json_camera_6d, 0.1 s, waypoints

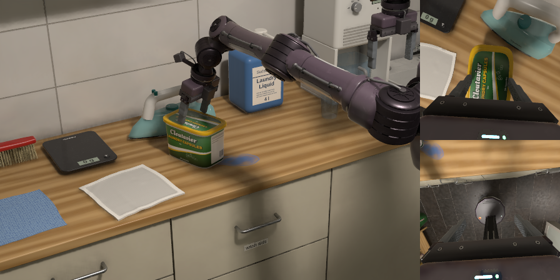R 459 -206 1776, 3 90 44, 88 -24 41, 110. L -48 -76 1998, -21 76 62, 67 -35 66, 82. Camera 958, -3 -89 -45
{"right": {"position": [0.459, -0.206, 1.776], "rotation": [-0.473, -0.378, 0.796, 0.880, -0.237, 0.411], "gripper": 0.110}, "left": {"position": [-0.048, -0.076, 1.998], "rotation": [-0.717, -0.548, 0.431, 0.665, -0.352, 0.659], "gripper": 0.082}}

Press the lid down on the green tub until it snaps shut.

{"right": {"position": [0.460, -0.206, 1.776], "rotation": [-0.473, -0.378, 0.796, 0.881, -0.236, 0.411], "gripper": 0.110}, "left": {"position": [-0.049, -0.062, 2.005], "rotation": [-0.721, -0.533, 0.442, 0.665, -0.354, 0.658], "gripper": 0.082}}
